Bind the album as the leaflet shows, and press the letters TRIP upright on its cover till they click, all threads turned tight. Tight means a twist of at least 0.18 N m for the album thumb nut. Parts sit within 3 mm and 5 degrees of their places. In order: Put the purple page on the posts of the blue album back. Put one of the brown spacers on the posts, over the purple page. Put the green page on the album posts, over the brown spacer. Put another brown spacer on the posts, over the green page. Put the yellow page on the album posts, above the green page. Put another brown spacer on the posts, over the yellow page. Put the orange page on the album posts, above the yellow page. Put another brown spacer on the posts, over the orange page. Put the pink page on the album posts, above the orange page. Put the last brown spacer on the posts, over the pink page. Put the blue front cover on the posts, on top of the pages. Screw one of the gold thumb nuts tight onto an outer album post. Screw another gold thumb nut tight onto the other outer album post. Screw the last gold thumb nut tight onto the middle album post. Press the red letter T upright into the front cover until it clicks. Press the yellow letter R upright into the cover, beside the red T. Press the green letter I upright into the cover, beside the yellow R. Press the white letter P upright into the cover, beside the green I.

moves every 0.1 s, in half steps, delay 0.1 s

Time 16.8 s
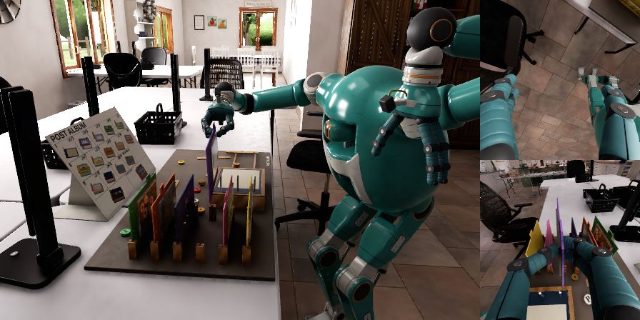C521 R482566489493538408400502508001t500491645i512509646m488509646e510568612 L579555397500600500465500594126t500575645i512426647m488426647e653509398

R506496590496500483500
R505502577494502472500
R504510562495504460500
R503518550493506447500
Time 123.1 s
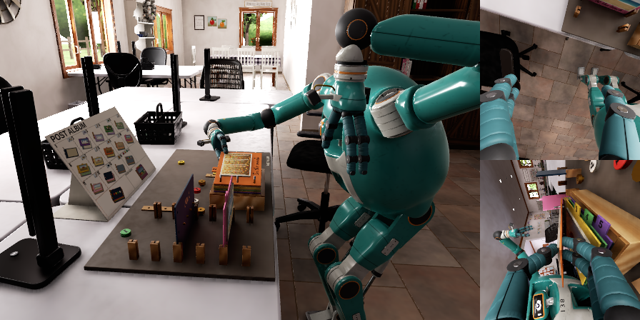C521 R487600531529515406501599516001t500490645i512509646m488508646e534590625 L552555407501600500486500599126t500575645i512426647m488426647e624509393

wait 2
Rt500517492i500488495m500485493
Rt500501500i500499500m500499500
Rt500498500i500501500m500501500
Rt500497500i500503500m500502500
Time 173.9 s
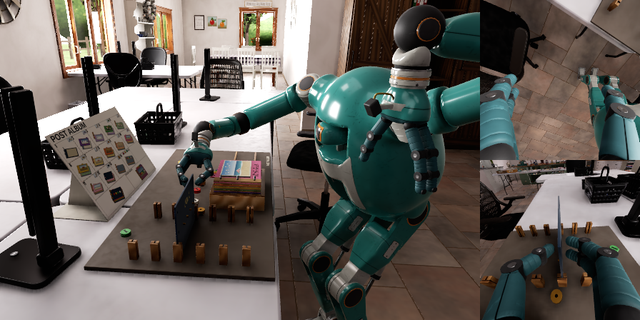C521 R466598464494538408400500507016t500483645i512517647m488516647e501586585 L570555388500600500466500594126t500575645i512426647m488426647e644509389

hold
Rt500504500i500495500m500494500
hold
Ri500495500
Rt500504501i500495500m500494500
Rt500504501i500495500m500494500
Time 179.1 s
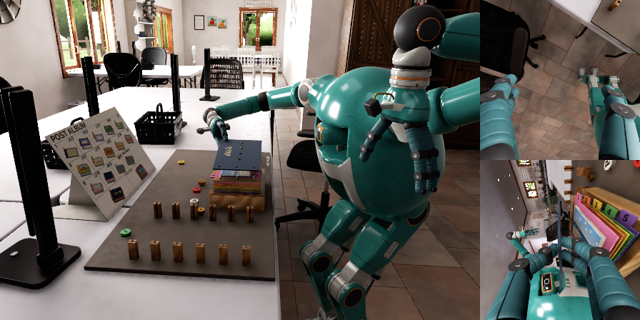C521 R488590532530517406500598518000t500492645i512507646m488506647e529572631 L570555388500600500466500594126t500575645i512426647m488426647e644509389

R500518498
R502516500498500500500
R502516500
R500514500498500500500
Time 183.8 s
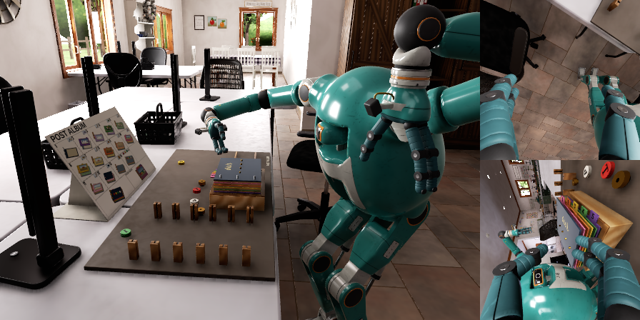C521 R483594542530531410493595530037t500473645i512529647m488526647e529565633 L570555388500600500466500594126t500575645i512426647m488426647e644508389

R473516473550496524500
R472520469554494526500
R473522467555494527500
R473522467555494527500
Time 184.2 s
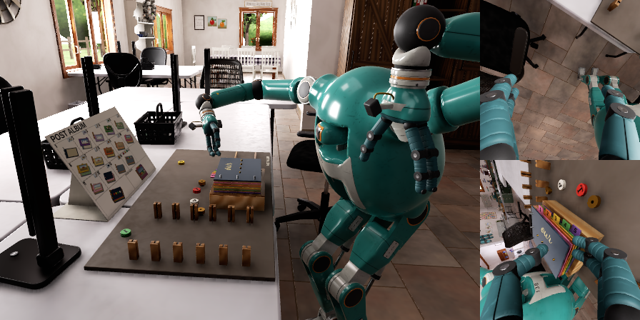C521 R477599537524568430474574563037t500473645i512527647m488526647e519555627 L570555388501600500466500594126t500575645i512426647m488426647e644509389

R473522467556492525500
R471524465556490525500
R471524465556490525500
R473528467554492522500
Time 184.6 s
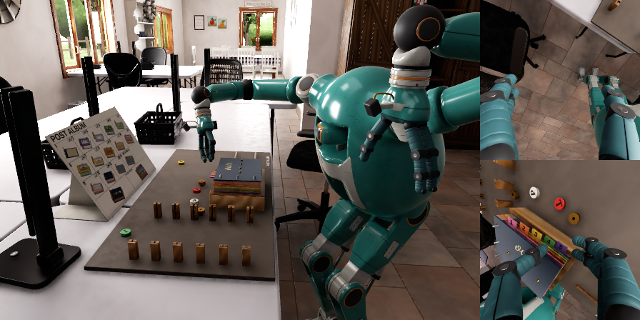C521 R471605531513593465459537584037t500473645i512527647m488526647e505556613 L570555388501600500466500594126t500575645i512426647m488426647e644509389

R474536470551492520500
R479540475543492518500
R486540480530494513500
R492534490519496508500
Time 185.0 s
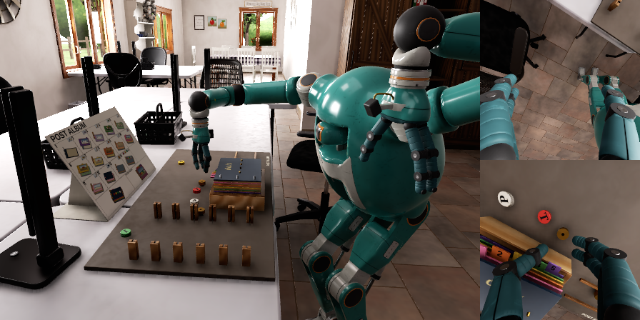C521 R466613526502600496452504588037t500473645i512527647m488526647e495559596 L570556388501600500466500594126t500575645i512426647m488426647e644509389

R497524497
R498514498502500500500
hold
hold
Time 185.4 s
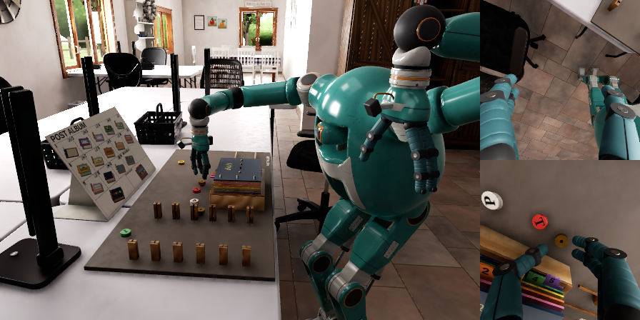C521 R465617525501600500452500588037t500473645i512527647m488526647e494561594 L570555388500600500466500594126t500575645i512426647m488426647e644508389

hold
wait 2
R500502500
R500504502
R502506502
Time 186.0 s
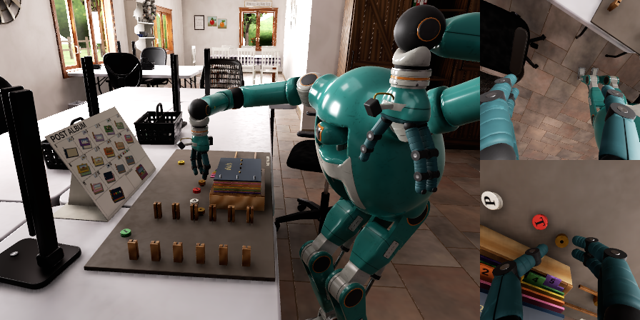C521 R465617525501600500452501588037t500473645i512527647m488526647e495561594 L570555388500600500466500594126t500575645i512426647m488426647e644508389

R502510502
R500512500
R500512500
R500510502
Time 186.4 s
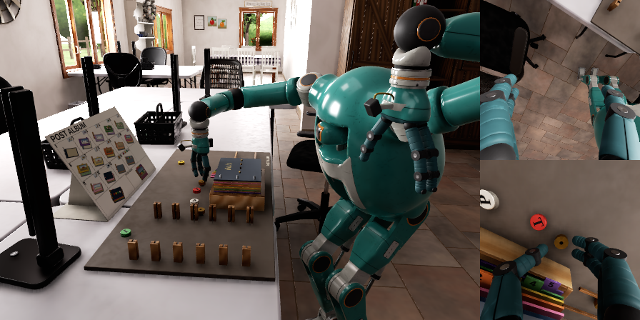C521 R465619526501600500452501588037t500473645i512527647m488526647e495562594 L570555388500600500466500594126t500575645i512426647m488426647e644508389

R500510502
R500510500
R502512500
R500512500
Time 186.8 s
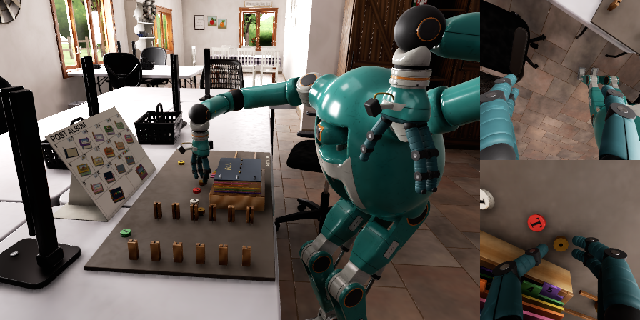C521 R465622526501600500452500588037t500473645i512527647m488526647e495563594 L570555388500600500466500594126t500575645i512426647m488426647e644508389

R500510500
R500510500
R500512500
R500510500
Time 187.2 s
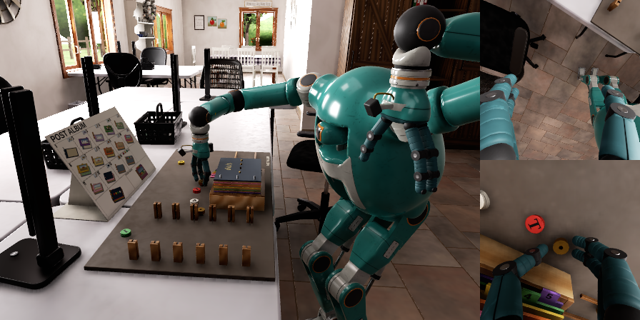C521 R465624526501600500452501588037t500473645i512527647m488526647e495564594 L570555388500600500466500594126t500575645i512426647m488426647e644508389

R500508500
hold
R500502500
hold
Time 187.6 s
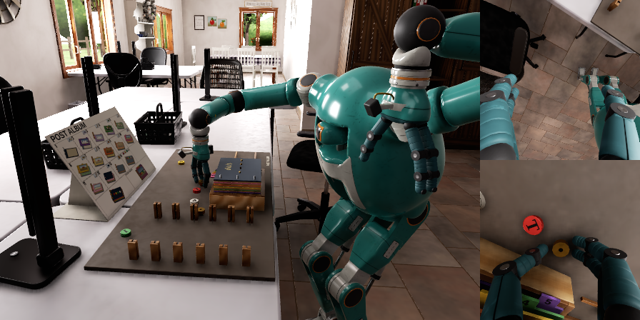C521 R465625526501600500452501588036t500473645i512527647m488526647e495564594 L570555388500600500466500594126t500575645i512426647m488426647e644508389

hold
Rt500505500i500495500m500495500
hold
Ri500495500m500495500
Rt500505500i500495500m500494500
Rt500505500i500495500m500495500
Ri500495500m500495500
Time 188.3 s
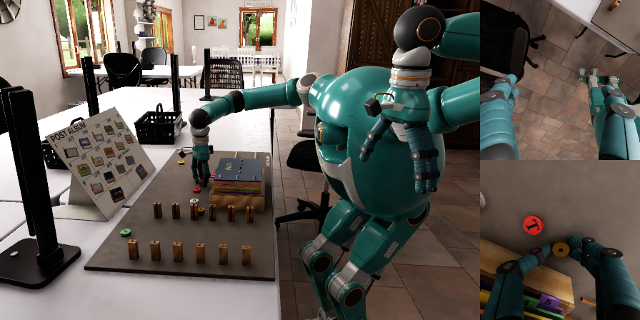C521 R465625526501600500452501588024t500479645i512521647m488520647e495564594 L570555388500600500466500594126t500575645i512426647m488426647e644508389

Rt500505500i500495500m500494500
Rt500499500i500495500m500494500
Rt500504499i500497499m500496499
Rt500512495i500491496m500491496
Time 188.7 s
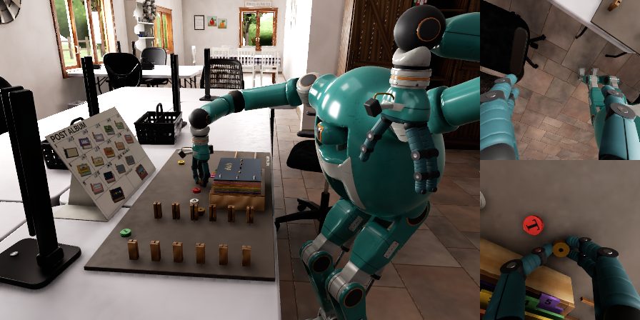C521 R465625526501600500452500588019t500480646i512517647m488516648e495564594 L570555388500600500466500594126t500575645i512426647m488426647e644508389

Rt500521491i500487494m500487494
Rt500522490i500485494m500485493
R500498500i500484494m500485494
R500494500
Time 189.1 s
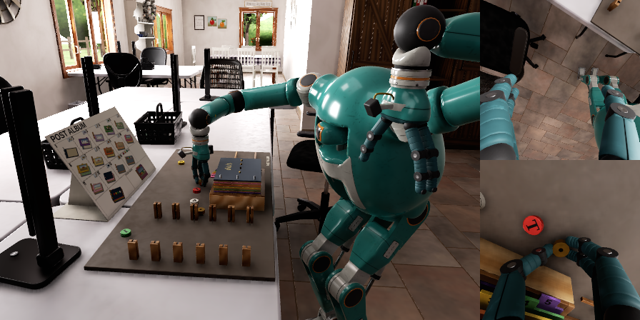C521 R465625526501600500452500588015t500483645i512516646m488515646e495564594 L570555388500600500466500594126t500575645i512426647m488426647e644508389

R500484500m500485494
R500474500
R500460500
R500446500
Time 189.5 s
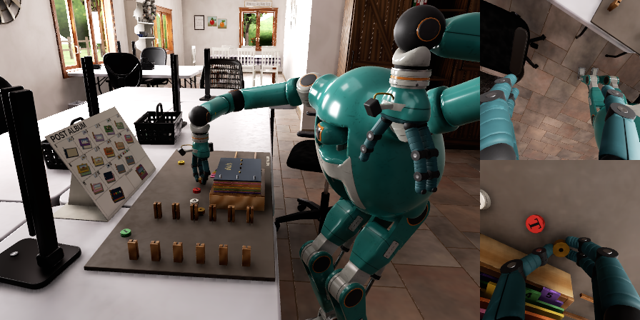C521 R465621526500600500452500588015t500483645i512516646m488515646e495562594 L570555388500600500466500594126t500575645i512426647m488426647e644509389

R500432500
R502426498502498500500
R507428495502490500500
R513438489500478500500
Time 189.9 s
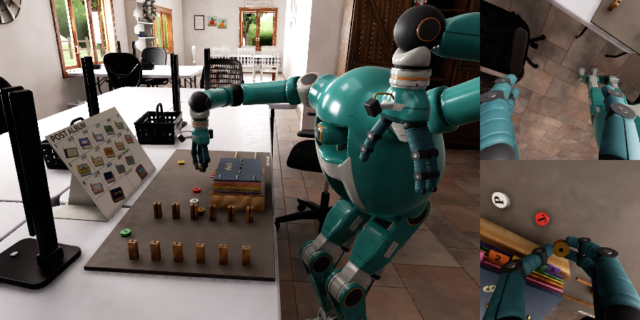C521 R466606526500600500451500587015t500483645i512516646m488515646e494555594 L570555388500600500466500594126t500575645i512426647m488426647e644508389

R520456482500466500500
R528474476500452500500
R533488473500444500500
R535494471500440500500
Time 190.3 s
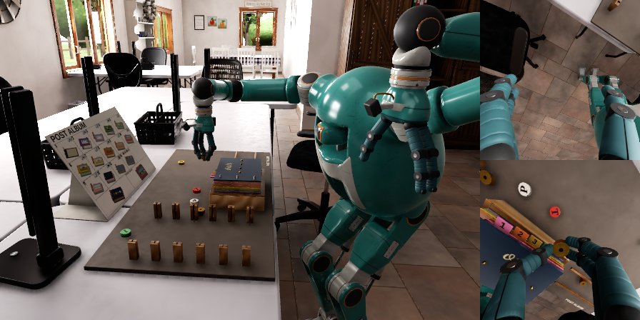C521 R471598521500600500428500569015t500483645i512516646m488515646e492553591 L570555388501600500466500594126t500575645i512426647m488426647e644509389

R536496469500438500500
R536496469500438500500
R536496469500440500500
R538498470500440500500
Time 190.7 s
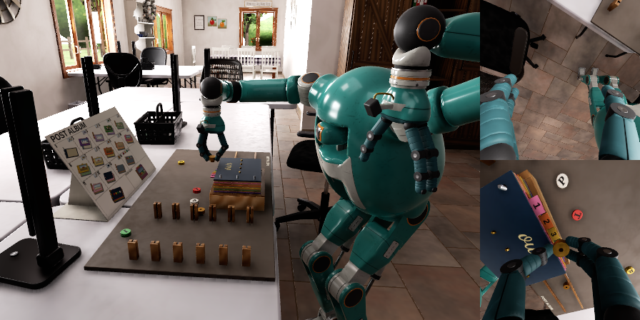C521 R478597515499600500404499530015t500483645i512516646m488515646e491553586 L570555388501600500466500594126t500575645i512426647m488426647e644509389

R536496469500438500500e492486480
R536496469500438500500e491476477
R535496471500440498500e493484478
R538496470500440498500
